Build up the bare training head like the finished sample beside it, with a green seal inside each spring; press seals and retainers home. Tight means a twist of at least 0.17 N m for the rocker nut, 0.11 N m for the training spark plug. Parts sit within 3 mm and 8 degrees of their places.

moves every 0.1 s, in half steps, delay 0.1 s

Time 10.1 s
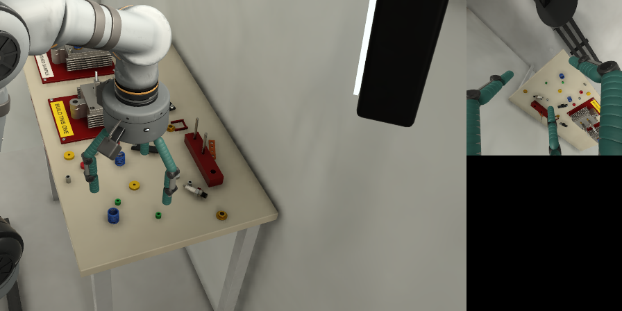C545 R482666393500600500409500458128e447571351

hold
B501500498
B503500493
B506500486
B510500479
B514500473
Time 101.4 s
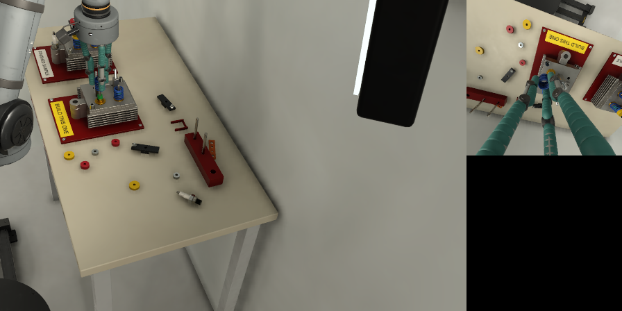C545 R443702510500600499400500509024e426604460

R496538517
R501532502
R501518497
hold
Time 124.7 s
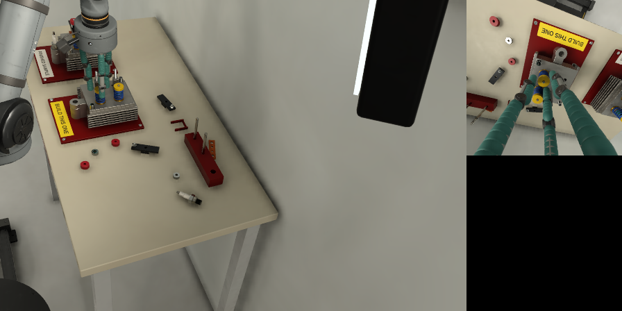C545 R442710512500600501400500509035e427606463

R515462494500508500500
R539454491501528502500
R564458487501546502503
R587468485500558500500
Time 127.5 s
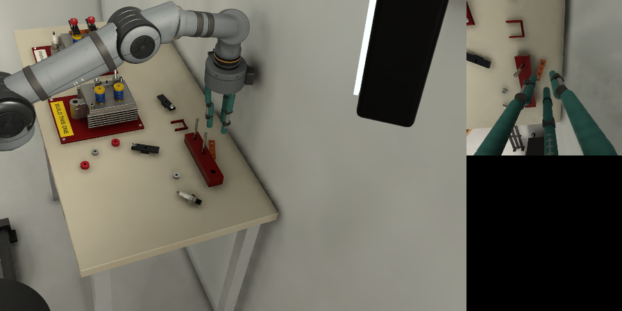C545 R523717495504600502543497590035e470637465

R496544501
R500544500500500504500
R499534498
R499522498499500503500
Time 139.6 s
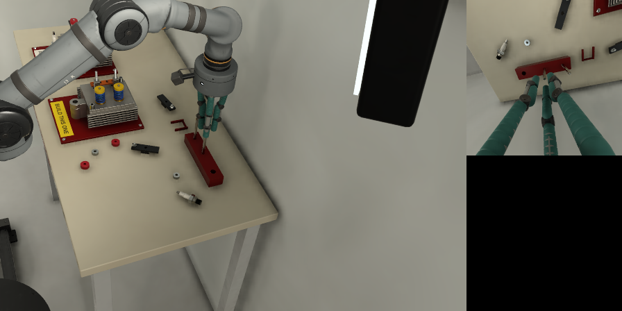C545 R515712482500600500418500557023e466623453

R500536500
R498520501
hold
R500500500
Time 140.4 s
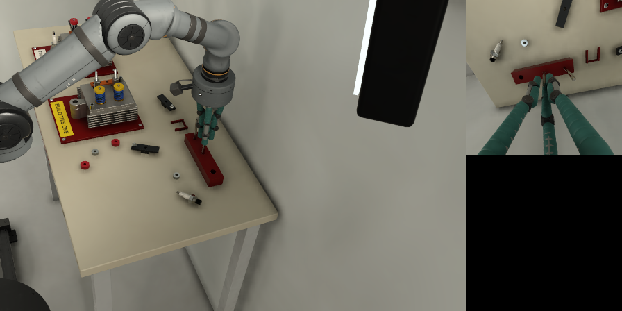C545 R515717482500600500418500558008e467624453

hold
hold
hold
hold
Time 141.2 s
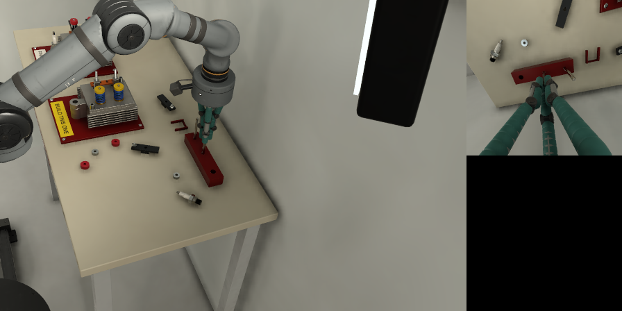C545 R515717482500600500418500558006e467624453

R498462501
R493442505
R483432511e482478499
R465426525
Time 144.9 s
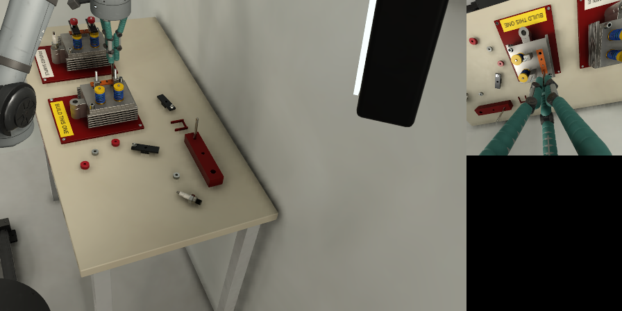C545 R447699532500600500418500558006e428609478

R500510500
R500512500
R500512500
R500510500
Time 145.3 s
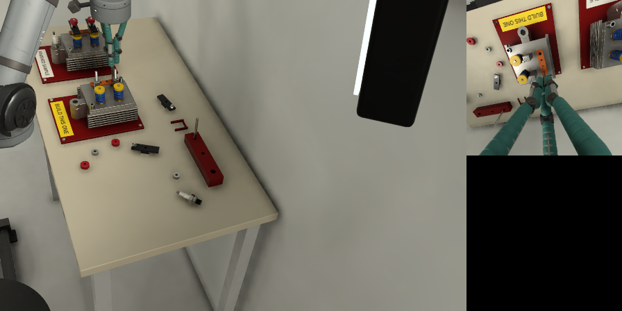C545 R447701532500600500418500558006e428610478

R500510500
R500512500
R500512500
R500512500
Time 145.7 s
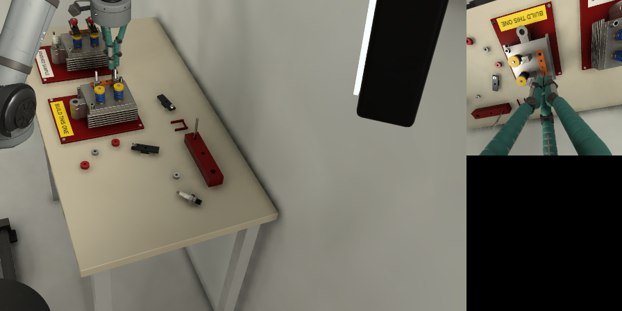C545 R447704532500600500418500558006e429611479

R500510500
R500510500
R500512500
R500512500
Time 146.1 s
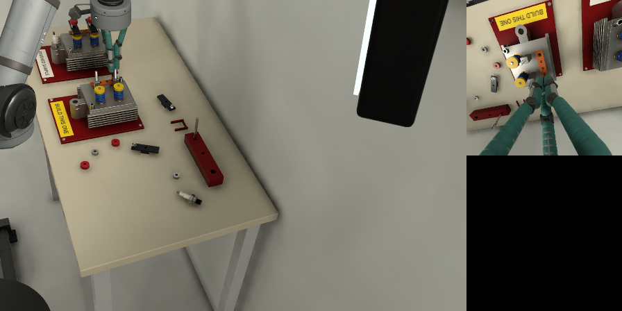C545 R447706532500600500418500558006e429612479

R500512500
R500512500
R500512500
R500510500
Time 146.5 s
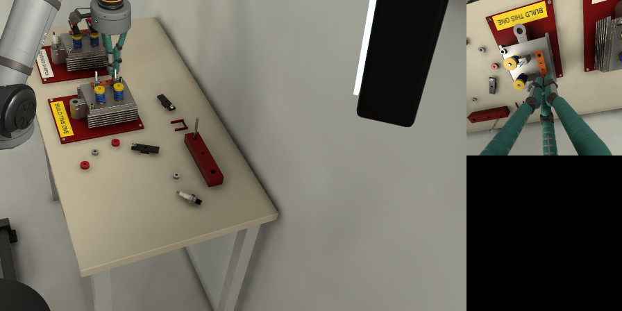C545 R447709532500600500418500558006e429613480

R500510500
R500510500
R500512500
R500512500
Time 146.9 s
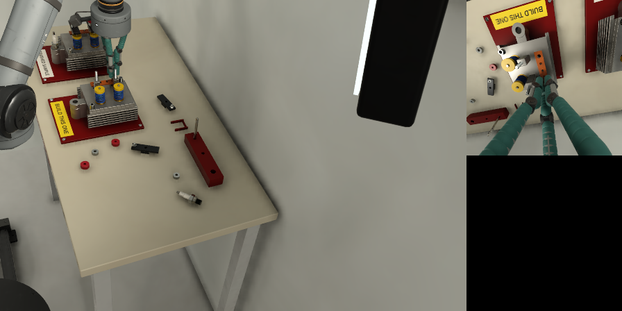C545 R447711532500600500418500558006e429613481

R500512500
R500510500
R500510500
R500508500
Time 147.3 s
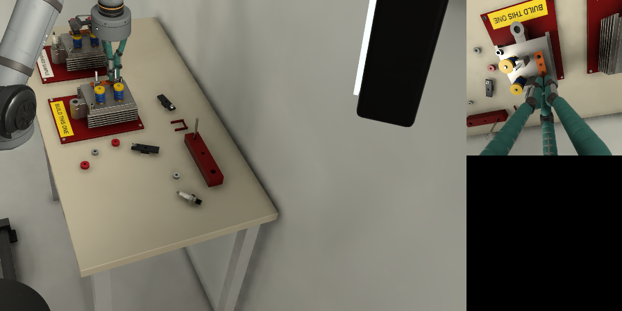C545 R447714532500600500418500558006e430615481

R500506500
hold
R500500500
hold
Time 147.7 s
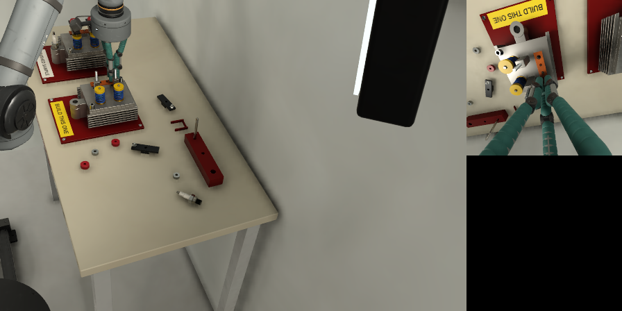C545 R447714532500600500418500558006e430614481

hold
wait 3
R500500500500500500510
R500500500500500500508
hold
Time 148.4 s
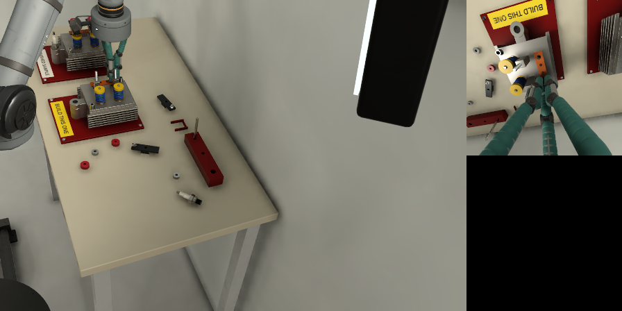C545 R447714532500600500418500558006e430614481

hold
R500488500
R500468500
R502442499
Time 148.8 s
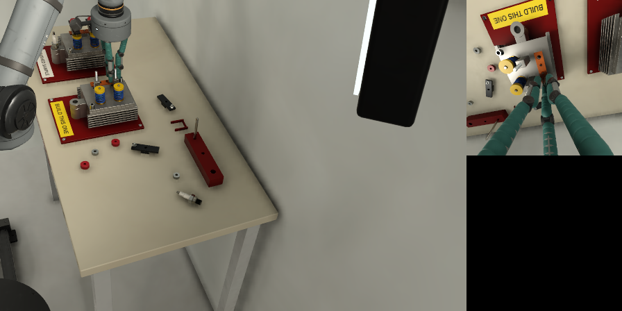C545 R447712531500600500418500558014e429613480

R504424499
R525426486498500501509
R558444468
R586468451
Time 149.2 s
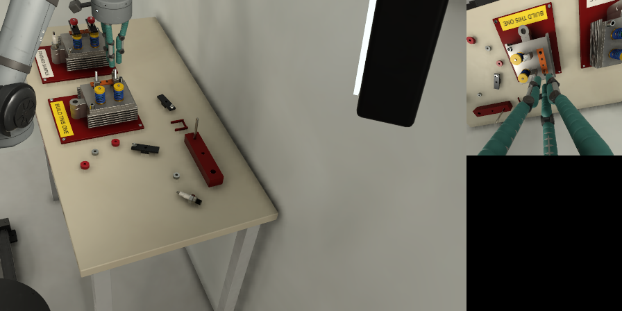C545 R451697530500600500418500557016e430608476

R598486444500500500500
R598498444
R598508444
R599514445
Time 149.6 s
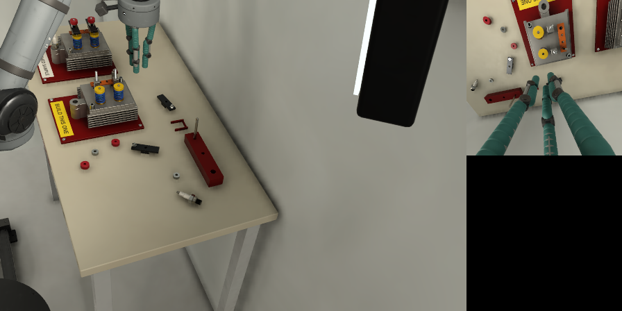C545 R468694519499600500418499557023e438609470

R597518446499500498500
R597520446
R595524447
R590530449
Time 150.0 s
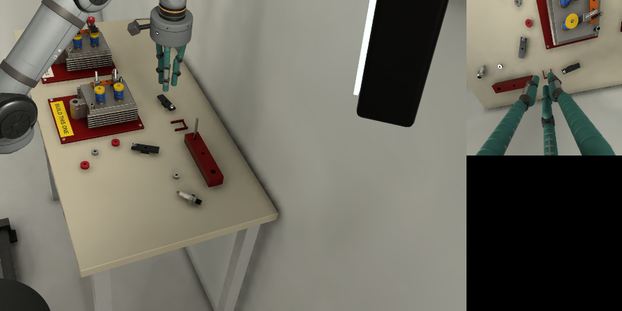C545 R492698506499600500418500557023e452615465

R581532455
R563534464
R542534477
R523526488
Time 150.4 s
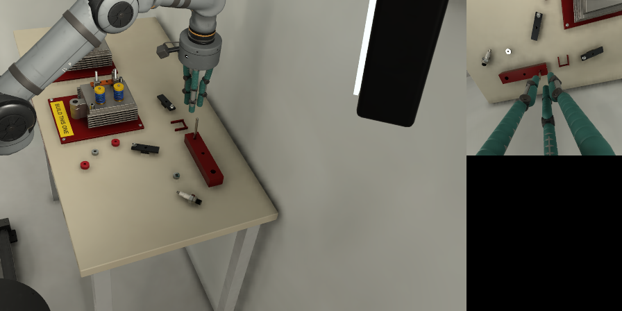C545 R507705497499600500418499558023e461622462

R509512496
hold
hold
hold
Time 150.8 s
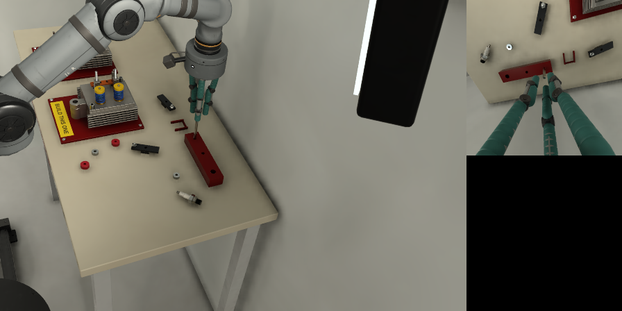C545 R509708496500600500418500557023e462623462

R500520500
R498538501
R498542501
R500534500
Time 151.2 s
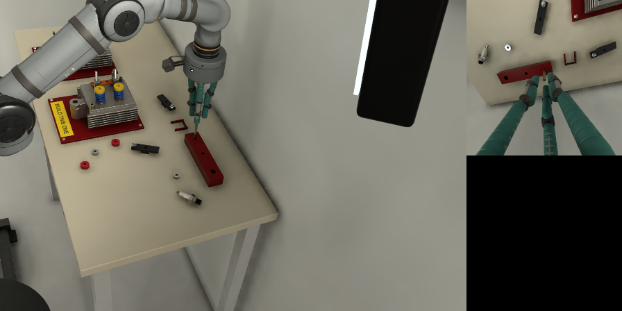C545 R509713496500600500418500557023e463625462

R499520498
hold
R500500500
R500500500500500500477
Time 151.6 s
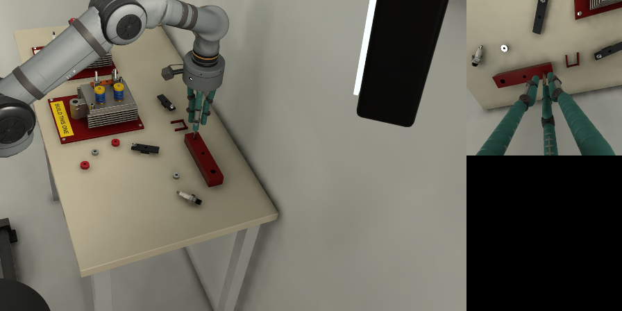C545 R509717496500600500418500558023e463625462

hold
hold
hold
hold
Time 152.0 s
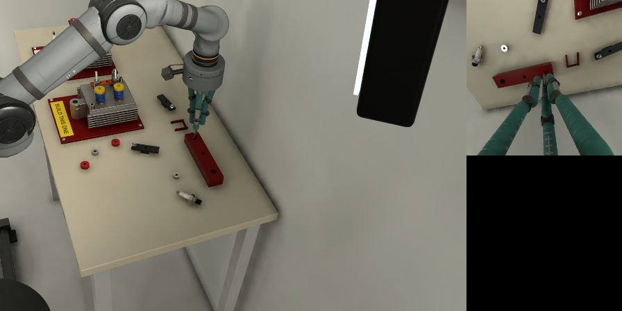C545 R509717496500600500418500558008e463625462

hold
hold
hold
hold
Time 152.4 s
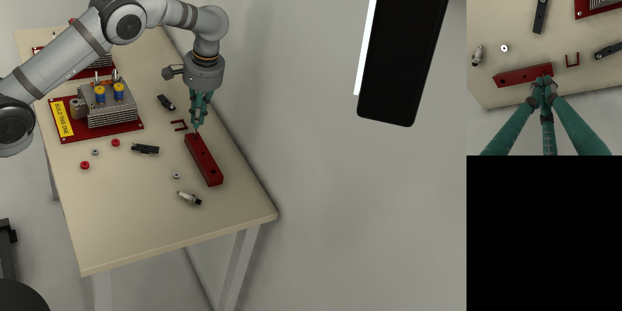C545 R509717496500600500418500558006e463625462

hold
R501494502
R500478500
R498460501
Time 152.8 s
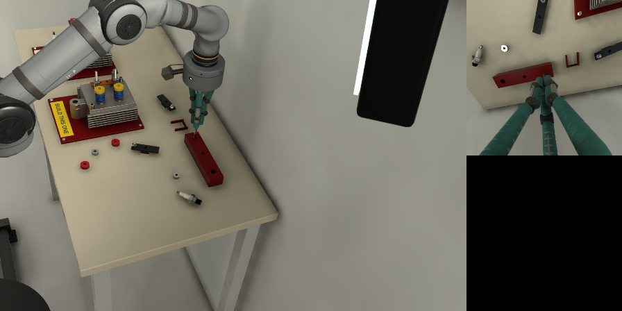C545 R509716496500600500418500557006e463625462

R491442504
R480430508
R457424517
R437428525
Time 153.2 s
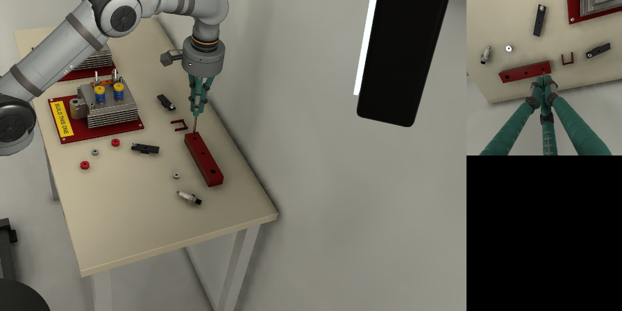C545 R506703497500600500418500558006e458618462

R420436532e449460501
R415442534
R412450533
R407456537
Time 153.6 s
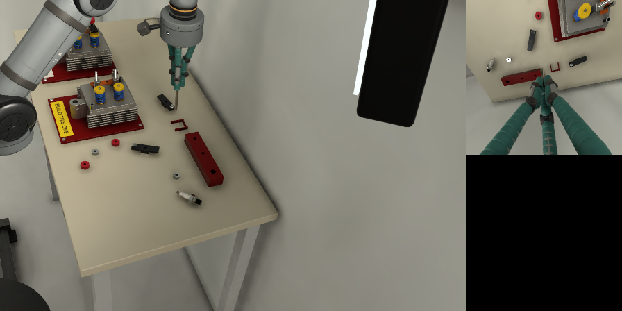C545 R492690503501600500418501557006e449611462

R406462540
R403464539
R403470539
R403476539
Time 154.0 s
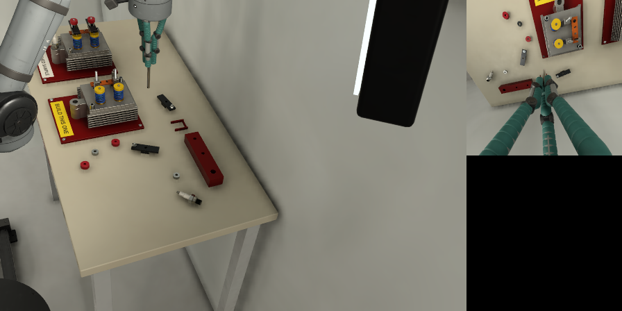C545 R469681512501600500418501558006e434603464

R402484539
R400492540
R403508539
R411528536
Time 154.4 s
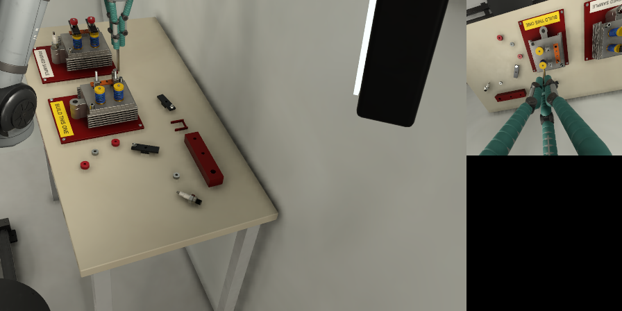C545 R448678521501600500418501558006e424600467

R436548528
R460562518
R483562507
R496550501
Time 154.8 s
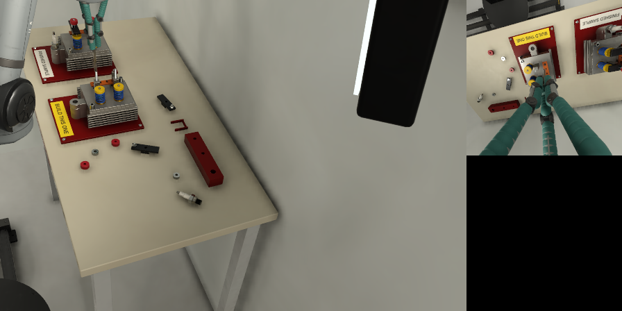C545 R436687526501600499418501557006e421601471

R502530499
R502514499
hold
hold
